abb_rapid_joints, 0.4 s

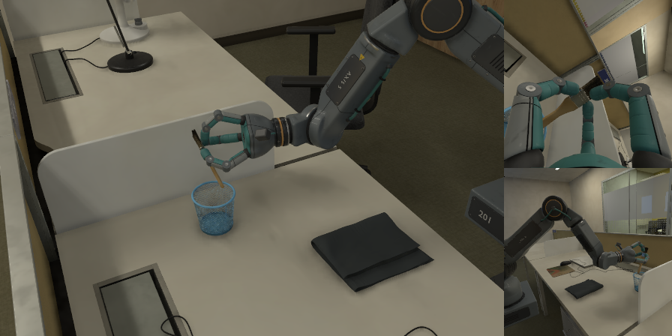R joints 31 46 104 141 71 -129, 731 -317 221, 97 -24 0, -21 -85 49, 22, tips 0 -23 133, 11 6 128, -19 11 133. Torso joints 410. Camera 983 522 758, -33 -75 -57, -91 42 -4
MoveAbsJ [30.9,45.6,103.8,140.9,71.5,-129.2], vmax, fine, tool0;
g_MoveTo 22.1;
Set_thumb [0.0,-22.9,132.9];
Set_index [10.7,5.7,128.3];
Set_middle [-19.1,11.1,133.2];
Set_torso [410.0];

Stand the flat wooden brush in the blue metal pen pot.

MoveAbsJ [30.2,46.6,103.0,143.2,72.9,-131.8], vmax, fine, tool0;
g_MoveTo 7.4;
Set_thumb [0.0,-16.0,129.0];
Set_index [10.6,5.6,128.4];
Set_middle [-13.1,2.1,128.2];
